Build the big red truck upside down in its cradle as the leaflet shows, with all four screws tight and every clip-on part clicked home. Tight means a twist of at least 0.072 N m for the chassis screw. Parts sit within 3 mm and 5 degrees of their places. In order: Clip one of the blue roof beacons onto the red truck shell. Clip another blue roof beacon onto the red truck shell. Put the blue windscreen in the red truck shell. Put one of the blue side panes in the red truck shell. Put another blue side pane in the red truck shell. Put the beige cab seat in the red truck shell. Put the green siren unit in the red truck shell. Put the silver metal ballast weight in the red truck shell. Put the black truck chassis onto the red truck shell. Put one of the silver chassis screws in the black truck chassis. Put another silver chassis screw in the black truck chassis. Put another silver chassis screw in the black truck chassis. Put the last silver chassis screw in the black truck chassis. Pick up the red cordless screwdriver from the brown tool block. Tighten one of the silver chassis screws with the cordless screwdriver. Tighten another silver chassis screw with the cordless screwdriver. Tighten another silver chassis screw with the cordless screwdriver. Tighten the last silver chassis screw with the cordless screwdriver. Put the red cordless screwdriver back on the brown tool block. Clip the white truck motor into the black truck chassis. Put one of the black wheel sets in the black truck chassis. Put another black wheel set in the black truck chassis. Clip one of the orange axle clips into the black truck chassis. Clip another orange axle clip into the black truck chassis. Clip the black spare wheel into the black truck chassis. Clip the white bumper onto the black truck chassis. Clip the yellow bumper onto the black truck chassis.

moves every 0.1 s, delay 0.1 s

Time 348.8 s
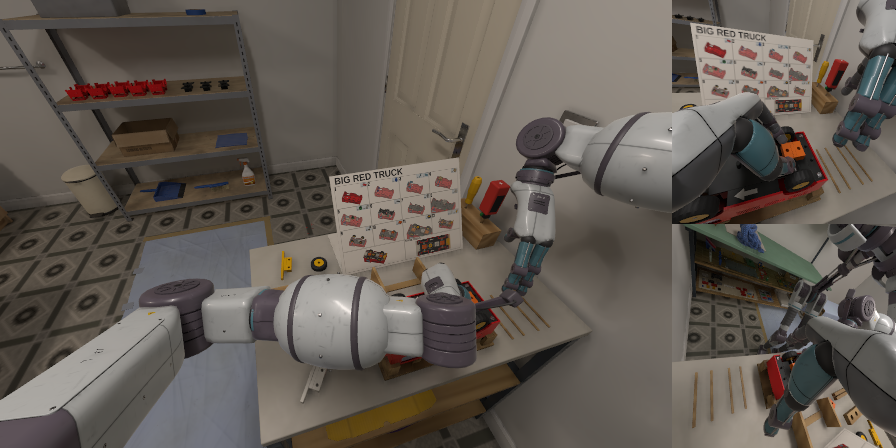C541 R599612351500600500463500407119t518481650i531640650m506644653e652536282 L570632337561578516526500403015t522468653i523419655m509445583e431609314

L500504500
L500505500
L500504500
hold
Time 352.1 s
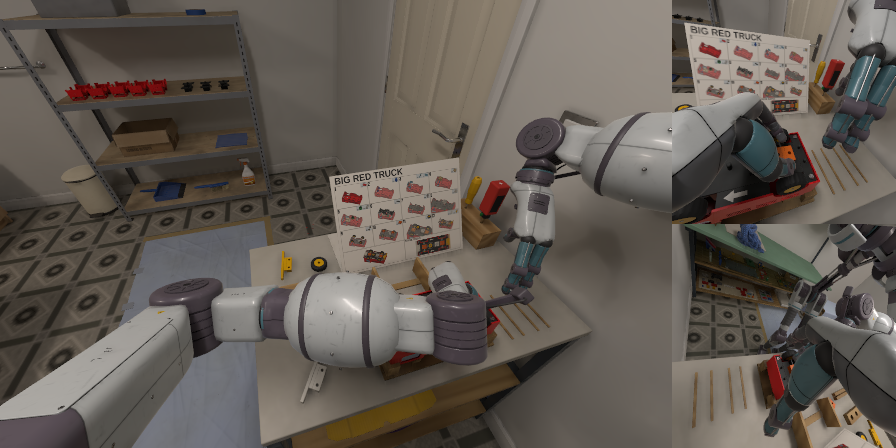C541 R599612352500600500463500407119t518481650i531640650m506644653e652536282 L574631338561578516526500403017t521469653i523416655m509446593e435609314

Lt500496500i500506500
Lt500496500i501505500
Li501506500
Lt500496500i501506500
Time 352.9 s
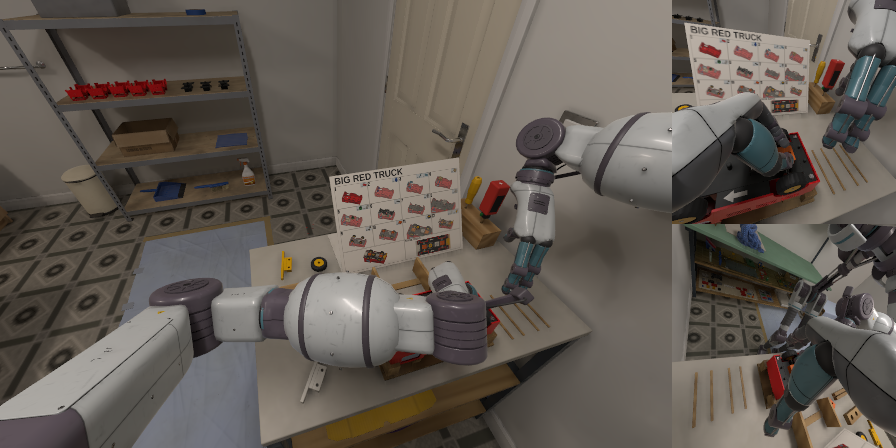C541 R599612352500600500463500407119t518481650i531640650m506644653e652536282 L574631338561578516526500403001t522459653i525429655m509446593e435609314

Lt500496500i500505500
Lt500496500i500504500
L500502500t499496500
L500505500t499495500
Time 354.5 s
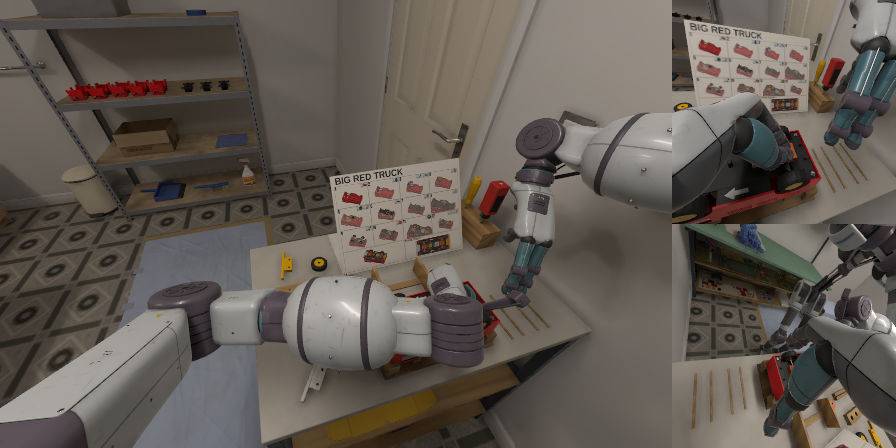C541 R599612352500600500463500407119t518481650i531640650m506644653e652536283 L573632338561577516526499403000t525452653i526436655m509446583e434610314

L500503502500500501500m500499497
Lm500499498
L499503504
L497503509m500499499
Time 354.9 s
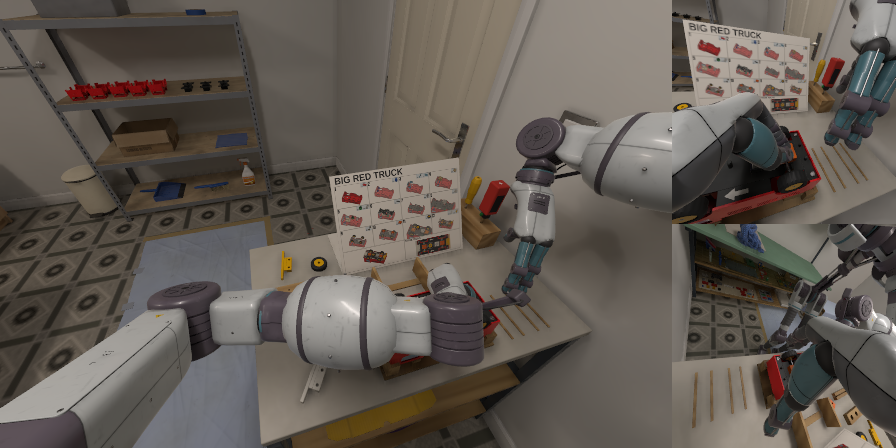C541 R599612352500600500463500407119t518481650i531640650m506644653e652536283 L573632338561578515525499403000t524452653i526436655m509445579e434610314

L496503510
L498504507
L499504503t498493498i501506498m500500498
Lt498491497i501508497m500500499
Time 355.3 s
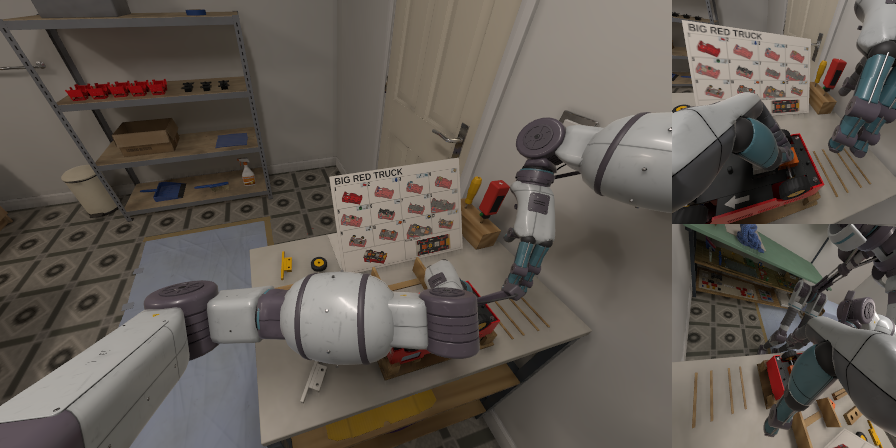C541 R599612352500600500463500407119t518481650i531640650m506644653e652536283 L573632340561578515525499403000t524452653i526437655m509444579e433610314

Lm500501500
Lm500500501
Lt498496498i501503499m500499499
Lt497499499i500501500m500500502
Lm500501504
Lt498495497i501505498m500502505
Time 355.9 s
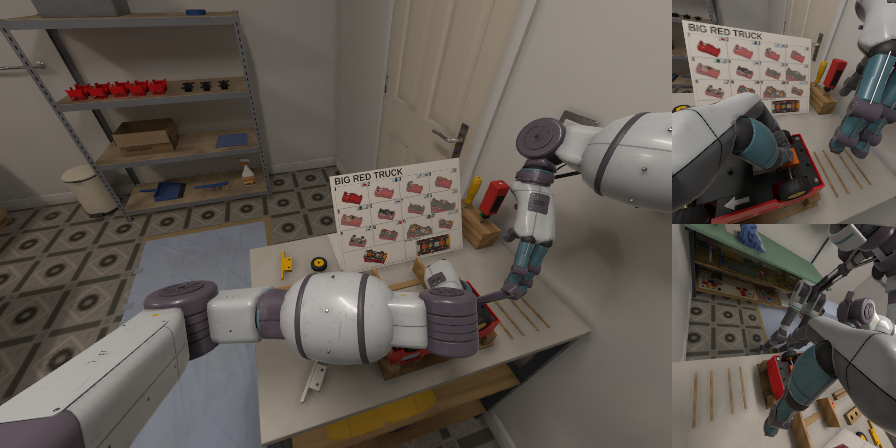C541 R599612352500600500463500407119t518481650i531640650m506644653e652536283 L572632340561578516526499403000t524453653i525435655m509444580e433610314

L500506500t498492497i502508497m500500502
L500509500m500499499
L499509500t498494498m500499498
L500510501t497496499i500506498m500500499
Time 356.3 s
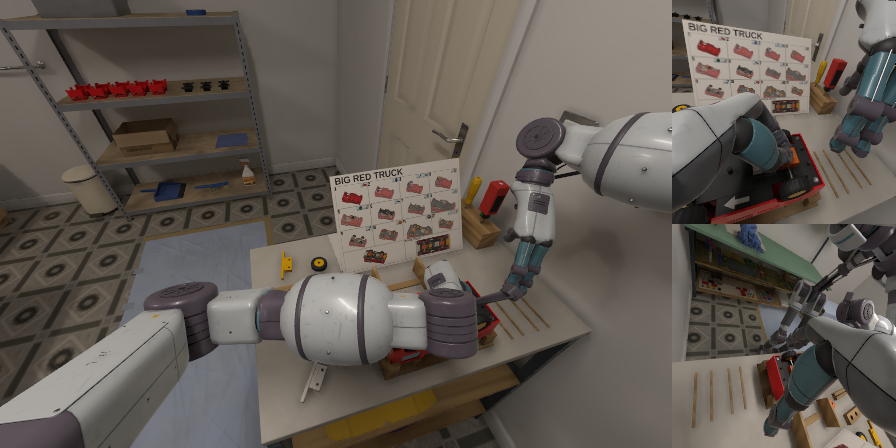C541 R599612352500600500463500407119t518481650i531640650m506644653e652536283 L572633341561577516526499403000t525452652i526436655m509444581e433610313

L500511501m500501502
Lt497495499
Lt496494499i501507498
L501510502t496493498i502509497
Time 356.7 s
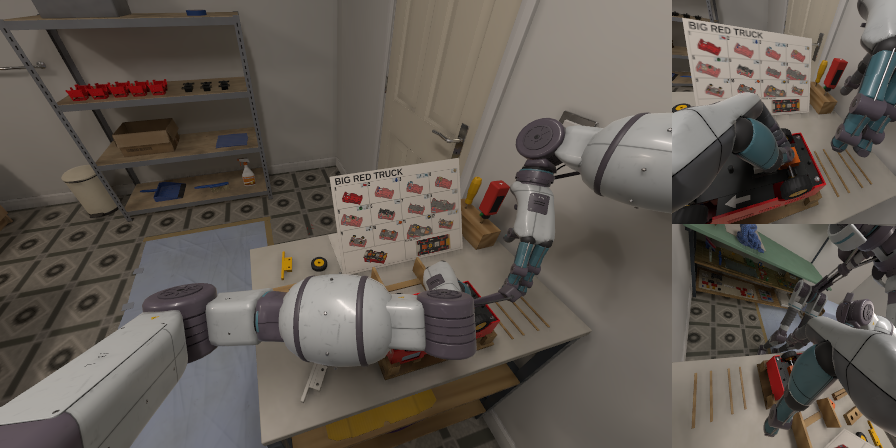C541 R599612352500600500463500407119t518481650i531640650m506644653e652536283 L572633340562577516525499403000t526452653i525436655m509445582e433611313

Lt496492498i502510497m500500499
Lt496491498i501509497m500499498
Lm500499497
hold
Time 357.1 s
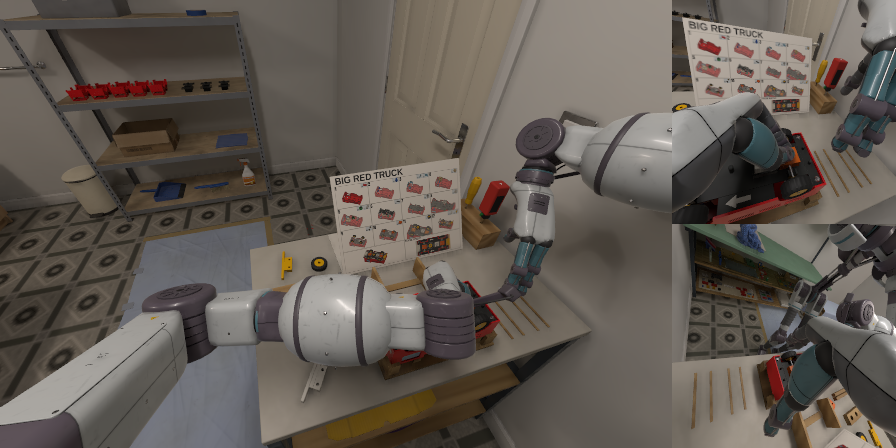C541 R599612352500600500463500407119t518481650i531640650m506644653e652536283 L572633341562577515525499403000t527452653i526437655m509444581e432611313

L502511502t495494498i500505498m500500499
Lt495495499i500504499m500501503
Lm500501505
Lm500501505
Lt495494498
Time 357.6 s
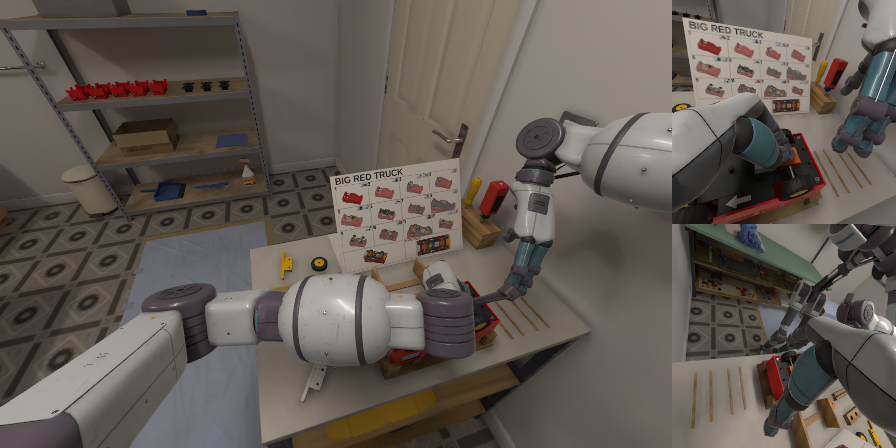C541 R599612352500600500463500407119t518481650i531640650m506644653e652536283 L572633341562577515525499403000t527451654i525436655m509445584e432611313

Lt495495498
hold
Lt495494497i501505498m500500499
Lt495493497i501506498m500500498
Lt495494497i501505498m500500497
Lt495493497i501505498m500499497
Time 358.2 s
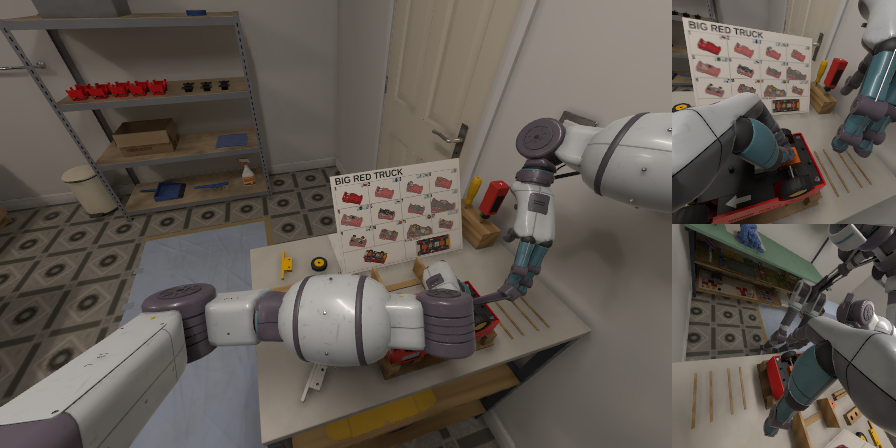C541 R599612352500600500463500407119t518481650i531640650m506644653e652536283 L572633341562577515525499403000t527452653i525437654m509446583e432611313

Lm500499497
L502507501t496494498i501503499
L502499501t495505499i499490501m500501503
L501487501t495519500i497475502m500502509e505493506
L498474502500499501500t495526500i496470501m500501511e504487509
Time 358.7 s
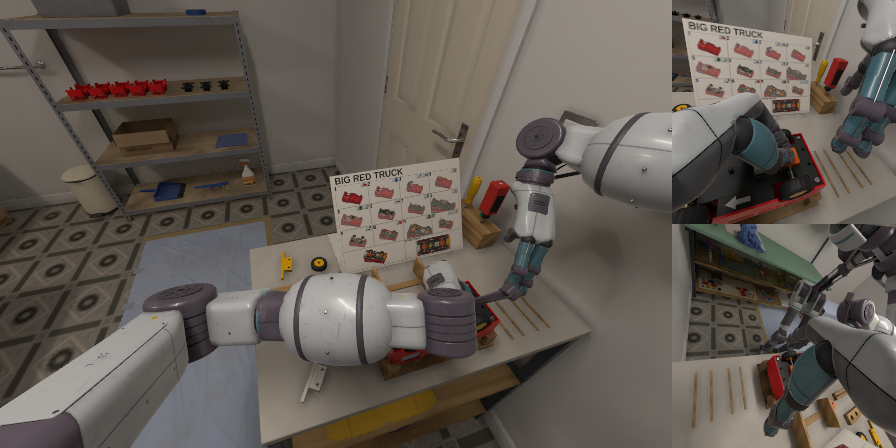C541 R599612351500600500463500407119t518481650i531640650m506644653e652536282 L572631340561578515526499403000t523458652i525429656m509446584e433610313

R501500496500503500500 L488468504500496501500t498521501i497476500e500485509
R503502487500511500500 L471475508499492503500t499510500m500500503e490489505
R506506476500520500500 L454486511499488505500t500502500i499497499m500499502e480493501
R510508467500528500500 L444497515498484505500t500499500i500501499e473496497
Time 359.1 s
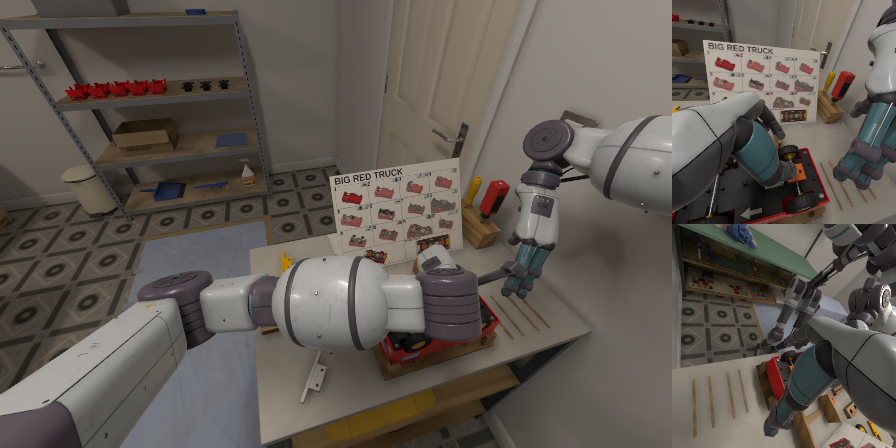C541 R600613347500600500449500414119t518481650i531640650m506644653e656537276 L561621344556580521536499407031t521477652i522406656m509446592e429605316

R512509462500533500500 L440505516498482505500e470499494
R513510460500535501500 L439512517497482506500e469502491
R513511459500535501500 L439518517497483506500t500499500i500501500e469503489
R513512459500535501500 L440524517497483506500e469505487
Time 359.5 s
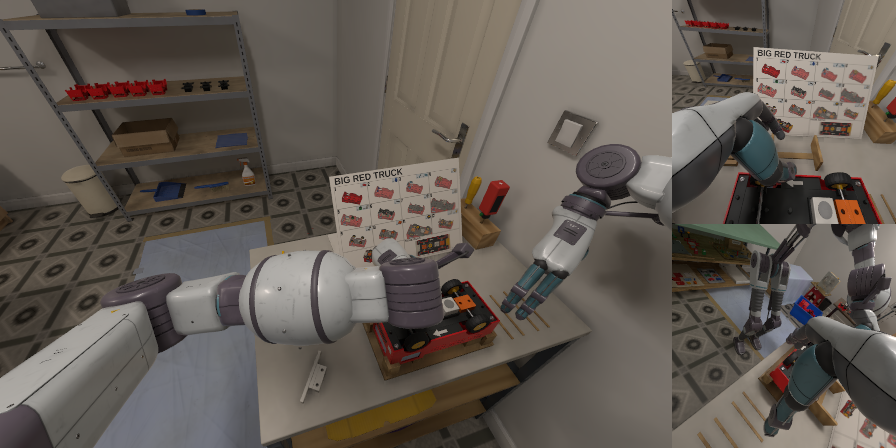C541 R605617331501600500415501447119t518481650i531640650m506644653e667539250 L535625351544584530557499418029t521476653i522408655m509445593e415606312

R512514460500535501500 L445530515497484505500e471507485
R512514460500536502500 L456536512497487504500i500501500e477509484
R512516459500536502500 L469539509498491503500t500499501e483510485
R513520459500535501500 L484539504i500501500e491512487
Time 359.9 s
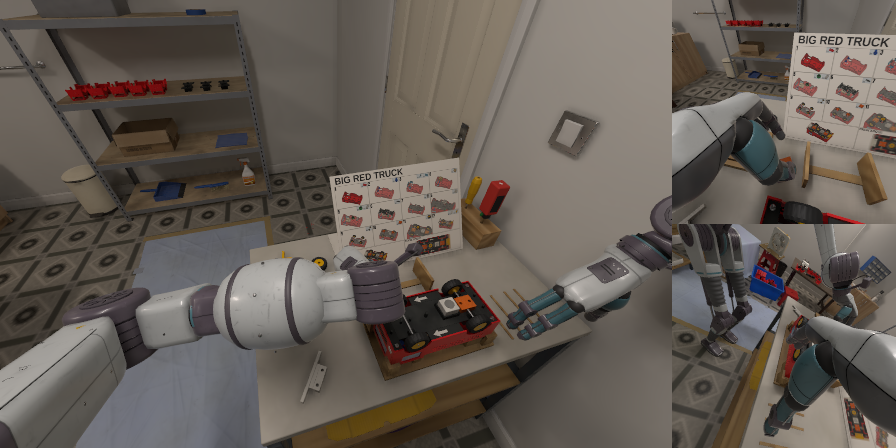C541 R610623314500600499400500496119t518481650i531640650m506644653e673543219 L516639357534588534571499430028t521476653i522408655m509445593e405609306

R512523462501532501500 L494534501e496511490
R509526470501526501500 L498527500500499501500t500499500e499509492
R506524480501517500500 L499520501e500506494
R502515491500508500500 L500515501e500504496
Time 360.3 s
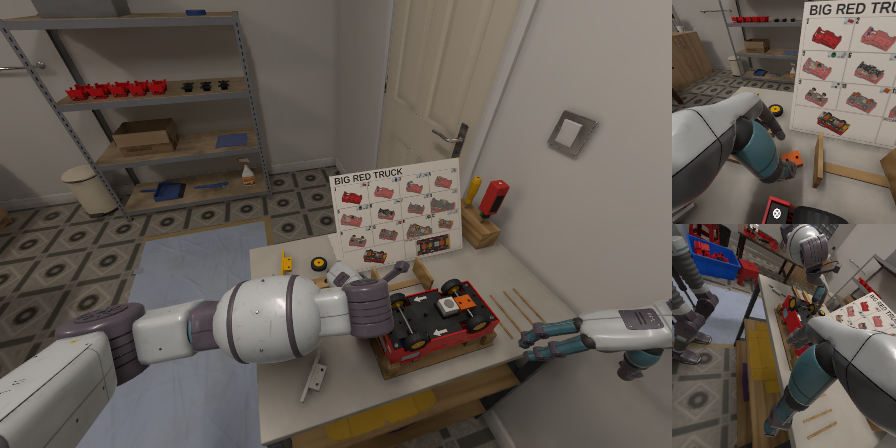C541 R613633302500600500406500533119t518481650i531640650m506644653e671544197 L514650357533588535572500431027t522475653i522409655m509445593e404613303

R501506497 L500512500
L500508500
L500505500
hold
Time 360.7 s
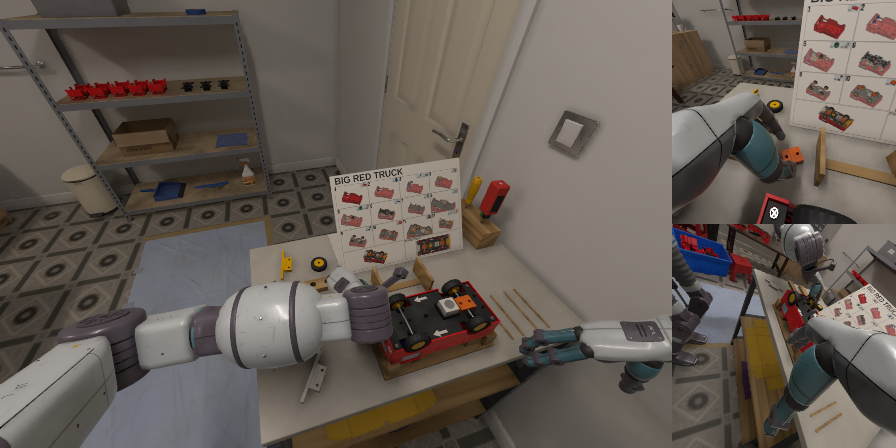C541 R614634301500600500406500535119t518481650i531640650m506644653e671544195 L514654357533588534572500431027t522475653i522409655m509445593e404614301

hold
hold
L500507499501500499500
L500512497501500498500
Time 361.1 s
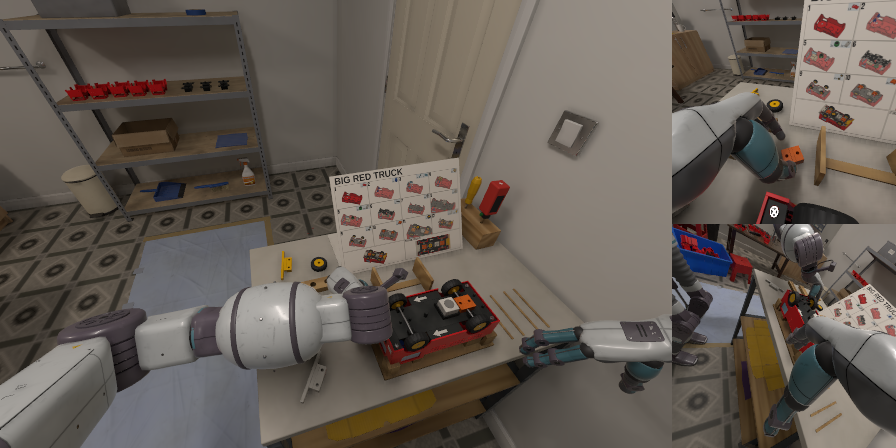C541 R614634301500600500406500535119t518481650i531640650m506644653e671544195 L515654357533588535572500431027t522475653i522409655m509445593e404614300

R500500500 L500513497
L500510499
L500509500e500501499
L500507500
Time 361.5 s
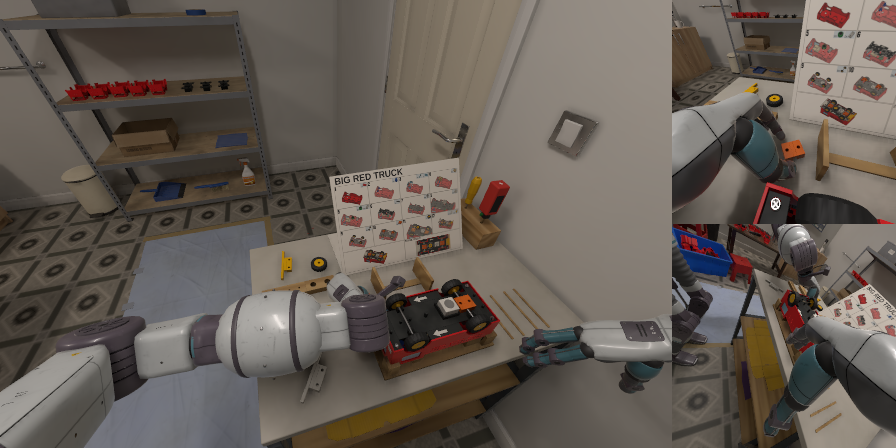C541 R614634301500600500406500535119t518481650i531640650m506644653e671544195 L515659356534587535572499431027t522475653i522409655m509445593e403616299

hold
L500502500
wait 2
Lt500498500i500502500
Lt499495500i500505500
Li500505500
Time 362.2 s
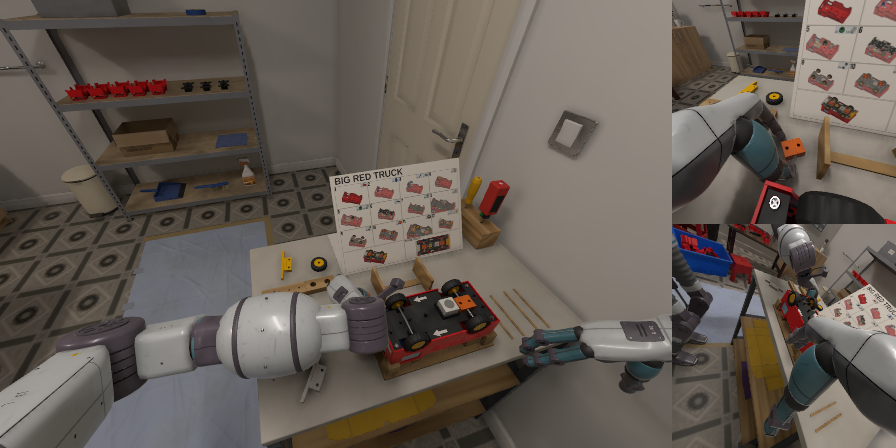C541 R614634301500600500406500535119t518481650i531640650m506644653e671544195 L515660356534587535572499431026t522474653i522410655m509445593e403616299

Lt500495500i501505500
Lt500495500i501505500
Lt500495500i501505500
Lt499495500i500505500
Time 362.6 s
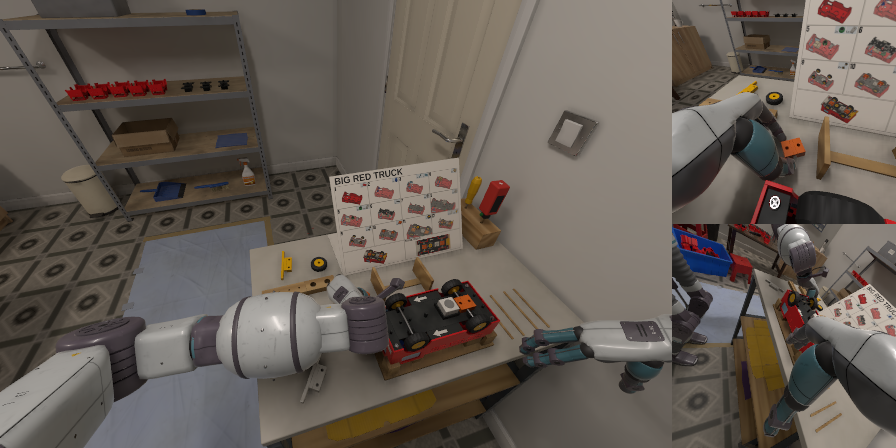C541 R614634301500600500406500535119t518481650i531640650m506643653e671544195 L515660356534587535572499431017t522468654i523416655m509445593e403616299

Lt499500500i500501500
Lt499496499i500504499m500500499
Lt500492498i501508498m500501496
Lt500489497i501510497
Lt500493498i501507498m500500496
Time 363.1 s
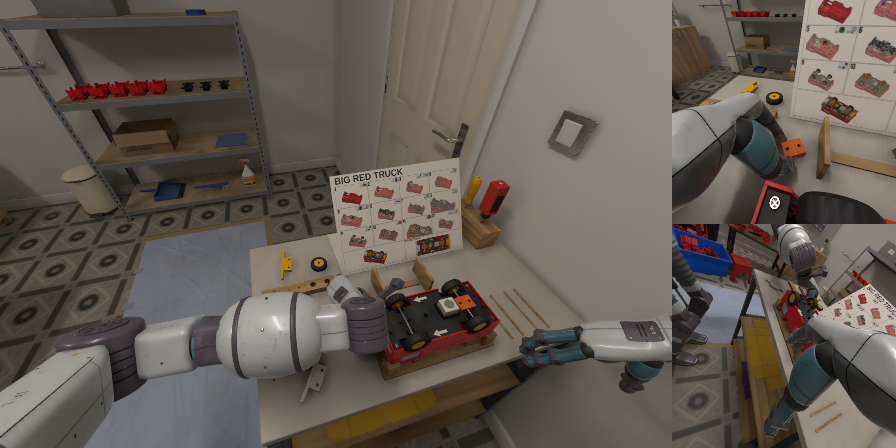C541 R614634301500600500406500535119t518481650i531640650m506644653e671544195 L515660356534587535572499431014t522466653i523419655m509446590e403616298

Lt500496499i501503499m500500496
Lm500500496
Lm500500496
Li500504499m500500496
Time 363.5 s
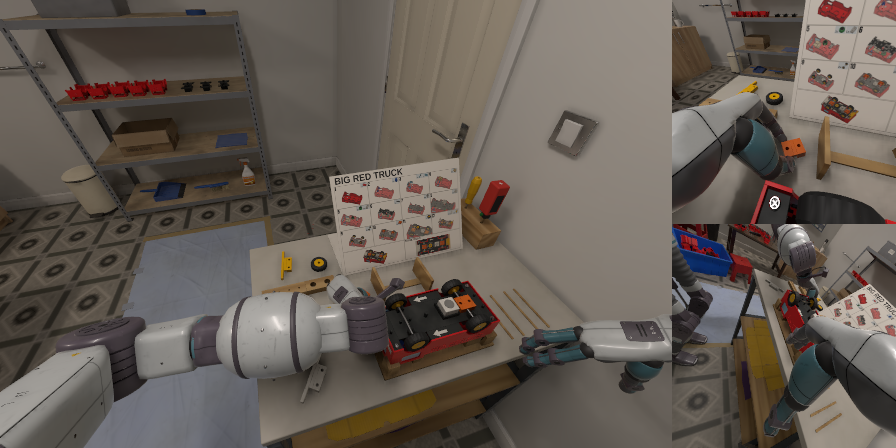C541 R614634301500600500406500535119t518481650i531640650m506644653e671544195 L515660356534587535572499431014t522467653i523418655m509446585e403616298

hold
hold
hold
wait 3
L500491500
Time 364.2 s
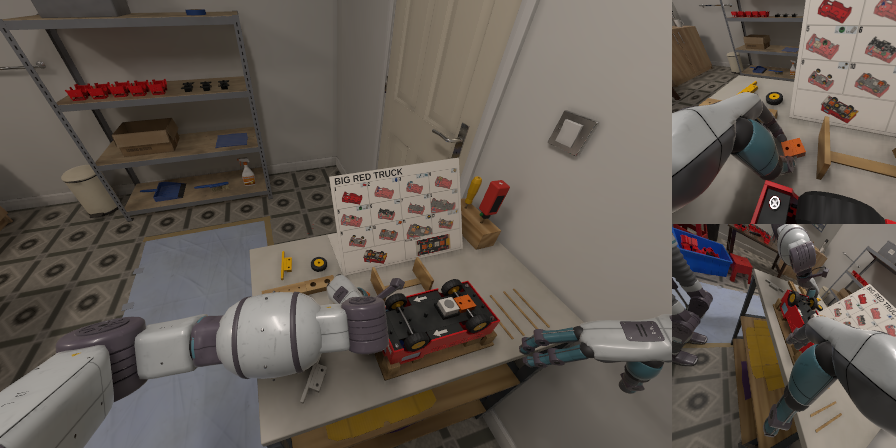C541 R614634301500600500406500535119t518481650i531640650m506644653e671544195 L515660356534587535572499431014t522467653i523418654m509446583e403616298

L500481499e500494506
L500470500e500490509
L500466500e501489510
L500462499e502488511
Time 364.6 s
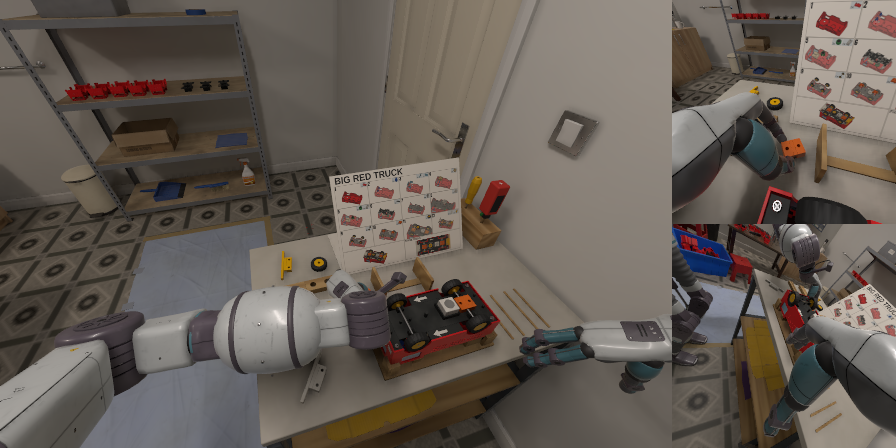C541 R614634301500600500406500535119t518481650i531640650m506644653e671544195 L515651356534587535572499431014t522467653i523418654m509446583e403613301

L502462497500501500500i501505499e502488511
L508460488500507500500t500495499i501506499m500499499e501486511
L516458477500513500500t500496499i501505499e500484512
L523459466500519500500i500504499e501484512
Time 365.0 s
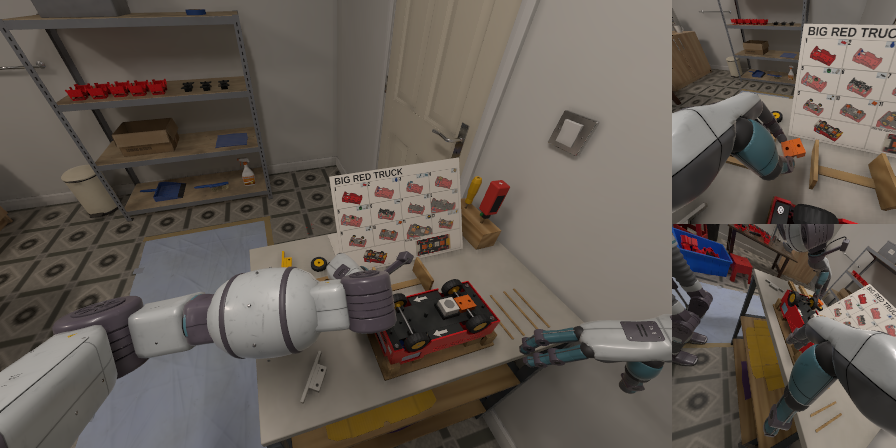C541 R614634301500600500406500535119t518481650i531640650m506643653e671544195 L517635352537587533568500426014t522467653i523418654m509445582e403607306

L528463460500523500500t500495499i500505499e502485511
L530472457500524500500t501494499i501506499m500500499e502488509
L529482459500523500500t501493499i501507499m500500498e502492507
L523497468500519499500t501492498i501508498e500498502
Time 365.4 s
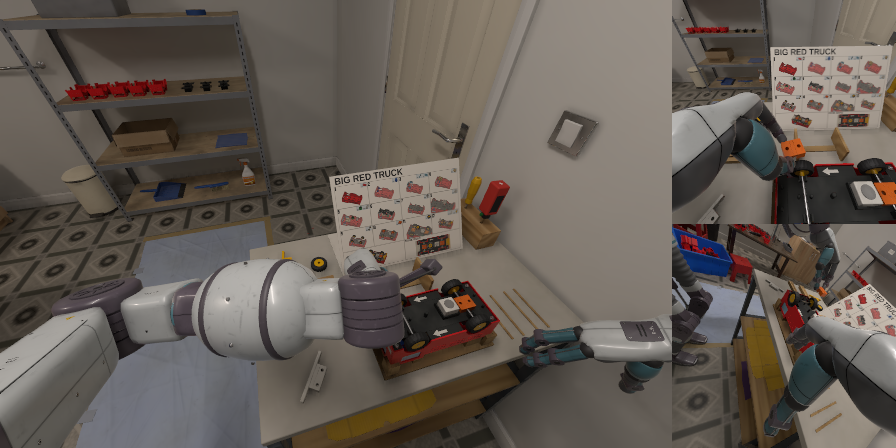C541 R614635301500600500406500535119t518481650i531640650m506644653e671544195 L529621336545587521542500409014t522467653i523418655m509445581e405602310

L515509478499513499500t501491498i501509498
L507515489499507499500t501490498i501510498m500499499
L503515496t501492498i501508498
L501513500t501496499i501505499
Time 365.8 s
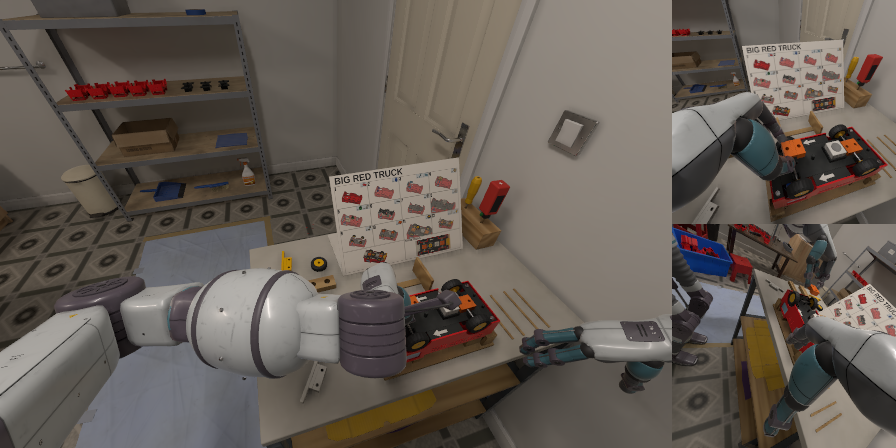C541 R614634301500600500406500535119t518481650i531640650m506644653e671544195 L534624327548587513527500404014t522466653i523419655m509444579e404604309

L500509500t500497499i500504499m500501501
L500507500m500501502
L500505500i500503499m500501503
Le499497501
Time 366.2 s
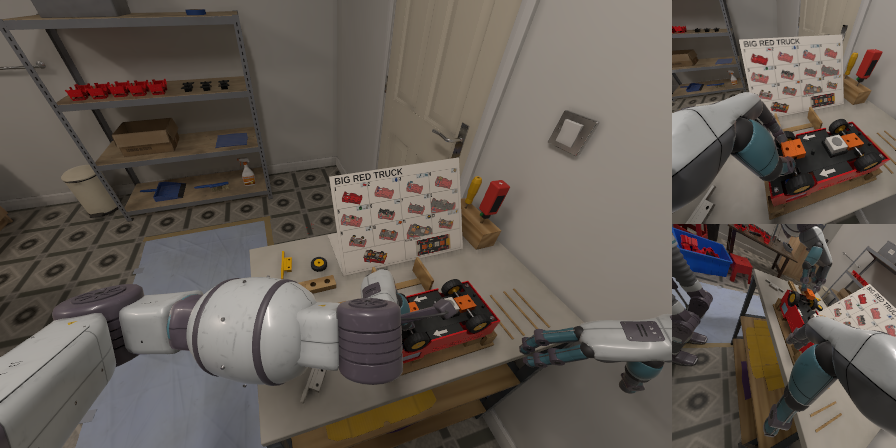C541 R614634301500600500406500535119t518481650i531640650m506644653e671544195 L534627327549586513526500404015t522467653i523419655m509445580e403606307

hold
hold
hold
hold
